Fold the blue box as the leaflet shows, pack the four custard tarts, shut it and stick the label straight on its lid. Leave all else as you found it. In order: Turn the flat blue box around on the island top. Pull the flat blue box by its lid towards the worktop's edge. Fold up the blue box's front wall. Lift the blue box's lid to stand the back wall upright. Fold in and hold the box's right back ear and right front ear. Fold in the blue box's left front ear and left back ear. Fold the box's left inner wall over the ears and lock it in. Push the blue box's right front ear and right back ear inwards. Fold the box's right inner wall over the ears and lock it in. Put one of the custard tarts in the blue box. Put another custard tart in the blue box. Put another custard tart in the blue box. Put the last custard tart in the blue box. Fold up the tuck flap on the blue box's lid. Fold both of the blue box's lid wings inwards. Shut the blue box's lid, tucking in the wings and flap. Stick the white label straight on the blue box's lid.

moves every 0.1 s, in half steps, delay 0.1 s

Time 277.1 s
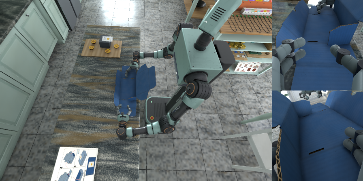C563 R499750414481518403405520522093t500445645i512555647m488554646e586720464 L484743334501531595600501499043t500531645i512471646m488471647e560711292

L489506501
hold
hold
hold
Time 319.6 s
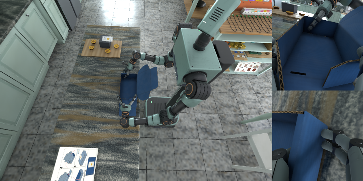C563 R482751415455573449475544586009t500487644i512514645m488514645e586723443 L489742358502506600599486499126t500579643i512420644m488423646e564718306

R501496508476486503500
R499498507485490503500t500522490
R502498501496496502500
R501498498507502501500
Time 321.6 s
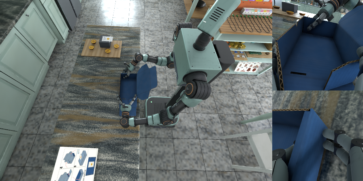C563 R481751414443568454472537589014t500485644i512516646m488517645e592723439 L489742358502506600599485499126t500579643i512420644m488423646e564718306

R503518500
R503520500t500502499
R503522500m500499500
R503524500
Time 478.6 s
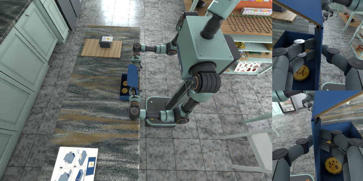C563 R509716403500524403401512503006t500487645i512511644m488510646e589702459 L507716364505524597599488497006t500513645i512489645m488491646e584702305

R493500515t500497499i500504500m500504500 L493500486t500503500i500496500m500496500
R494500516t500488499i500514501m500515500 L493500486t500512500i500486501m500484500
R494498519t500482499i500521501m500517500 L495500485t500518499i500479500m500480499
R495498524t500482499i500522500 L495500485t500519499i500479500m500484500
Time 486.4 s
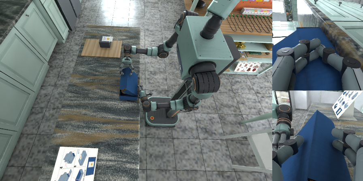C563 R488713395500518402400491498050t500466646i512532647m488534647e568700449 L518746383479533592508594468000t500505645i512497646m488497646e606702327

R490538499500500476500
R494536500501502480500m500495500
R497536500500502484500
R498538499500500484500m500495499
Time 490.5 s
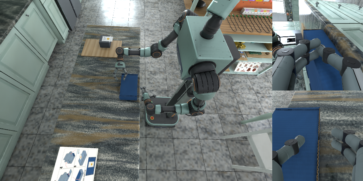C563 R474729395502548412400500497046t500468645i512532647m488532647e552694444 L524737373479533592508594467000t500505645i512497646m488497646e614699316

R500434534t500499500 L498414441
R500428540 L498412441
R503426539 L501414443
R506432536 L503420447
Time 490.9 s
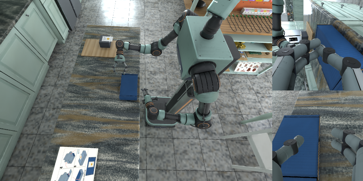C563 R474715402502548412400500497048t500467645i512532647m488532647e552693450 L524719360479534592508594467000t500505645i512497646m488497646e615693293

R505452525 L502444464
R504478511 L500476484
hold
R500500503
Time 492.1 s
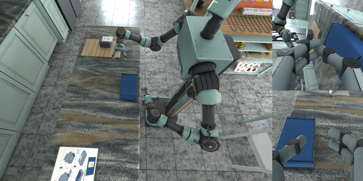C563 R473698416494552415401488500037t500472645i512526646m488527647e552691462 L522699351481532593522594472000t500505645i512497646m488497646e606677265

R489520580515510532500 L481494497510492467500
R490520576515508532500 L483496496510492467500
R490520576517508533500m500501500 L484498494512494465500
R489522577517510533500 L481498494512494465500
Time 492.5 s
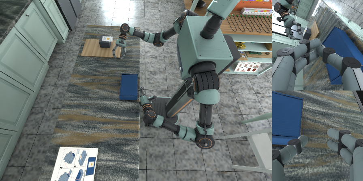C563 R469703433476558422406465503034t500474645i512525646m488525647e560690475 L518697351484528595546587482000t500505645i512497646m488497646e602681268

R489522577514510533500 L481498494512492468500
R489522577515508532500 L483498496512492468500
R489522577515508532500 L483498496510494467500
R488520575515510532500 L483496496510494467500
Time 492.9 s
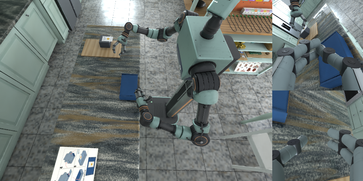C563 R466708450457558431418443504035t500473645i512525646m488525647e570687486 L514697350486524596567574492000t500505645i512497646m488497646e599685272

R494516553510508522500 L483496496510492467500
R499506523505504510500 L483498496510492467500
L482498493512494468500
L481498491512494468500
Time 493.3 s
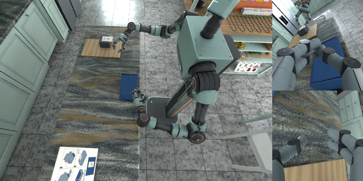C563 R464711462445555438428431503035t500473645i512525646m488525647e576685492 L509697349486520597584555501000t500505645i512497646m488497646e595688275

L481498494510494467500
L483498496512492465500
L483498496512492465500
L484498494510492467500
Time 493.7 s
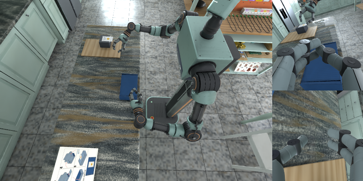C563 R464711462444556438428431503035t500473645i512525646m488525647e576685492 L505697348486515598595531509000t500505645i512497646m488497646e592690278

L484496494511494469500
L483498496512494468500
L487496497508494475500
hold
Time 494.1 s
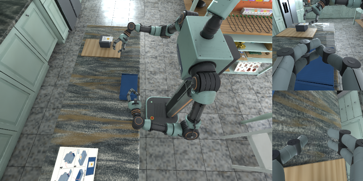C563 R464711462445555438428431503035t500473645i512525646m488525647e576685492 L501696347484510598599507515000t500505645i512497646m488497646e589692280

L503498500
hold
hold
hold
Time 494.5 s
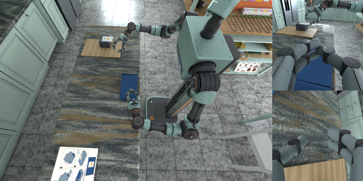C563 R464711462445555438428431503035t500473645i512525646m488525647e576685492 L500696347483510598599502517000t500505645i512497646m488497646e589692280

R501498498
L501498498
hold
L503498497
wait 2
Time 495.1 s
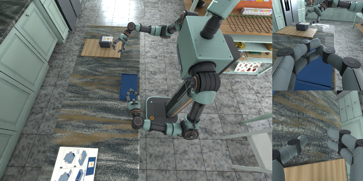C563 R464711461445555438428431503035t500473645i512525646m488525647e576685492 L500696346483510598599502517000t500505645i512497646m488497646e589691280

B500499500
B501493500
B502483500
B503472500
B504462500
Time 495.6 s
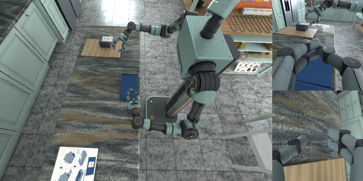C563 R464711463444556438428431502035t500473645i512525646m488525647e575685495 L500696348483510598599502517000t500505645i512497646m488497646e588691283

B505453500
B505445500
B506439499
B506435499
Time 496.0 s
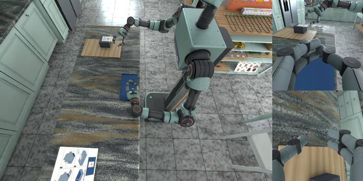C563 R462711484444556438428431503035t500473645i512525646m488525647e574685514 L498696369483510598599502516000t500505645i512497646m488497646e587692303

B507433500
B507432500
B507433500
B506437500
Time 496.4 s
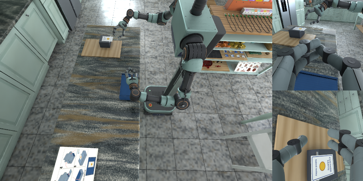C563 R460711512444556438428431503035t500473645i512525646m488525647e572685543 L496696397483510598599502516000t500505645i512497646m488497646e585691331

B506440500
B506447499
B505455499
B504464500
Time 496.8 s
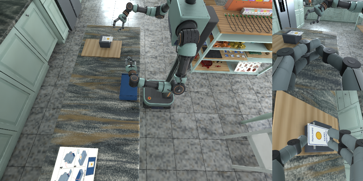C563 R458711539444555438428431503035t500473645i512525646m488525647e570685568 L494696424484510598599502516000t500505645i512497646m488497646e583691357

B503474500
B502484500
hold
hold
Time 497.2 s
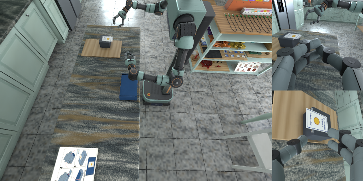C563 R457711551444555438428431503035t500473645i512525646m488525647e569685580 L492696436484510598599502516000t500505645i512497646m488497646e581691369

hold
hold
hold
hold
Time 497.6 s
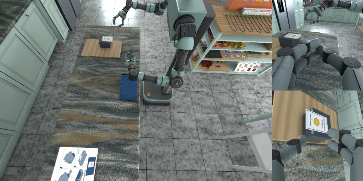C563 R457711550444556438428431503035t500473645i512525646m488525647e569685580 L493696435484510598599502516000t500505645i512497646m488497646e581691369

R502514483500500516500
R503528460501500530500
R505534449501500538500
R503534450501500538500
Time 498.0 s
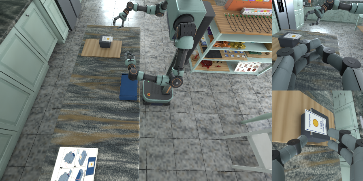C563 R457714547439550438435424503035t500473645i512525646m488525647e572688578 L492696436484510598599502516000t500505645i512497646m488497646e581691369

R504534453500500537500
R502536454500500537500
R501536456501500538500
R501538456503500537500
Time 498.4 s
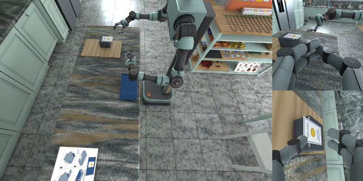C563 R457721536428531438459409502035t500473645i512525646m488525647e578695567 L493696435484510598599502516000t500505645i512497646m488497646e581691369

R496540459503500537500
R488542465503500537500
R476546476502500534500
R465544491502500528500
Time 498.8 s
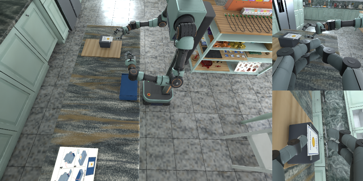C563 R455730528422511439485401501035t500473645i512525646m488525647e576700554 L493696435484510598599502516000t500505645i512497646m488497646e581691369

R462528499501500520500
R463514503502500510500
R466504502
R472500502
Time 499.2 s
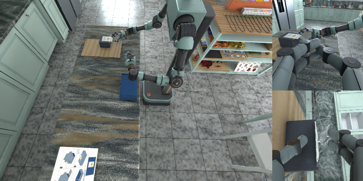C563 R447736527421500439500400500035t500473645i512525646m488525647e562698549 L492696435484510598599502516000t500505645i512497646m488497646e581691369

R486498501500500500500
hold
hold
R502498501
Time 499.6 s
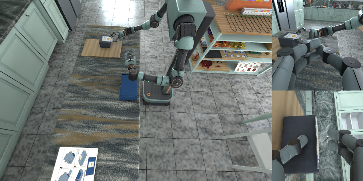C563 R443737527421500439500400500035t500473645i512525646m488525647e556697549 L493696435484510598599502516000t500505645i512497646m488497646e581691369

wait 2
Rt500504500i500496500m500496500
Rm500495500
R503498500t500504500i500495500
Rt500504500i500495500m500495500
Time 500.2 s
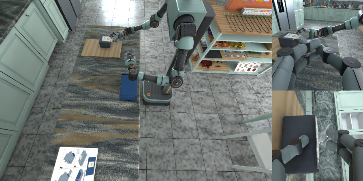C563 R443737527421500439500400500028t500477645i512522646m488522647e556697549 L493696435484510598599502516000t500505645i512497646m488497646e581691369

Rt500504500i500495500m500495500
Rt500504500i500495500m500495500
Rt500504500i500495500m500495500
Rt500504500i500495500m500495500
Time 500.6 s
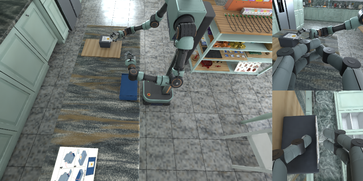C563 R443737527421500439500400500019t500481645i512517646m488517647e556697549 L493696435484510598599502516000t500505645i512497646m488497646e581691369

Rt500504500i500495500m500495500
Rt500504500i500495500m500495500
Rt500504500i500495500m500495500
Rt500504500i500495500m500495500
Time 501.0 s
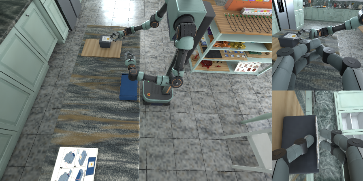C563 R443737527421500439500400500009t500486645i512511647m488511647e556697549 L493696435484510598599502516000t500505645i512497646m488497646e581691369

Rt500504500i500495500m500495500
Rt500504500i500495500m500495500
Rt500504500m500496500
Rt500504501i500499500m500499500
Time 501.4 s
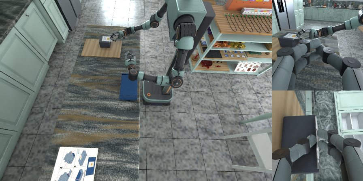C563 R443737527421500439500400500000t500490645i512507647m488507647e556697549 L493696435484510598599502516000t500505645i512497646m488497646e581691369

Rt500501500i500499499m500498499
Rt500505497i500494497m500494497
Rt500510494i500489495m500489495
Rt500514492i500487494m500487494
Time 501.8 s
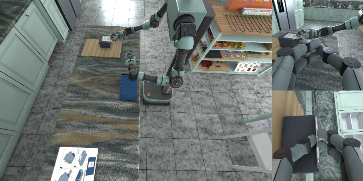C563 R443737527421500439500400500000t500491645i512506647m488506647e556697549 L493696435484510598599502516000t500505645i512497646m488497646e581691369

R508496499
R513496498i500489495
R518496497
R522492496m500490495
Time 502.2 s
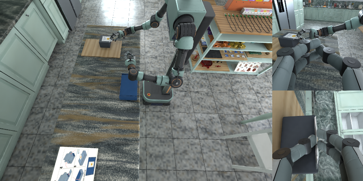C563 R443736527421500439500400500000t500492645i512505646m488505646e557697549 L492696435484510598599502516000t500505645i512497646m488497646e581691369

R524484497t500513494
R520478499
R518474500
R518470500
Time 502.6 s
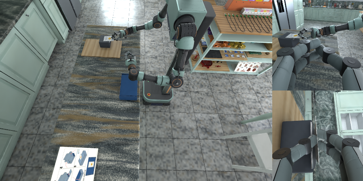C563 R447733526421500439500400500000t500492644i512505646m488505646e564699549 L493696435484510598599502516000t500505645i512497646m488497646e582691369

R518462500
R518450500
R518438500
R518428500
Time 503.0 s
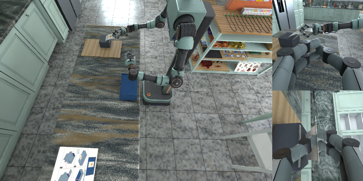C563 R451724526421500439500400500000t500492645i512505646m488505646e571700552 L493696435484510598599502516000t500505645i512497646m488497646e581691369

R516426500
R514428499
R510454501
hold
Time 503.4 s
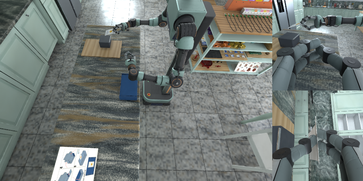C563 R454710526421500439500400500000t500492645i512505646m488505646e578700556 L493696435484510598599502516000t500505645i512497646m488497646e581691369

hold
hold
R503494463500486500500
R506490426500474500500
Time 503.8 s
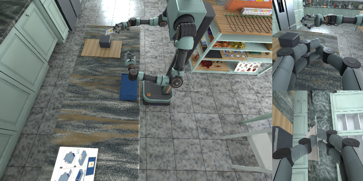C563 R454709525422500438500400500000t500492645i512505646m488505646e579699557 L493696435484510598599502516000t500505645i512497646m488497646e581691369

R506488407501468498500
R506490407503468497500
R507490406501468496500
R507490409500468497500
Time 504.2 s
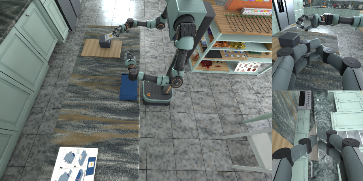C563 R455707505438502422498400499000t500492645i512505646m488505646e572701548 L493696435484510598599502516000t500505645i512497646m488497646e581691369

R509488410501466498500
R508490412501466498500
R506490410501468498500
R506488407501468498500
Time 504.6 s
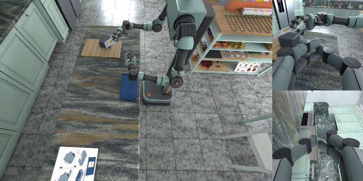C563 R457706485458503409497400498000t500492645i512505646m488505646e562700537 L493696435484510598599502516000t500505645i512497646m488497646e581691369

R507490409501468498500
R507490419500470497500
R505492449501480498500
hold
